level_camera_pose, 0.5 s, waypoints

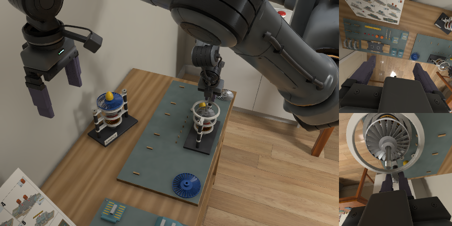R 198 856 1031, 13 93 36, -94 0 33, 18. L -210 417 499, 0 100 0, 32 0 95, 94. Base. Camera 1042, 2 68 73, 100 -3 0
R549714508513593536406500533018 L448604375500600500532500595094 B500500500

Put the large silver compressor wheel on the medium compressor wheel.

R549710507512593535406499535024
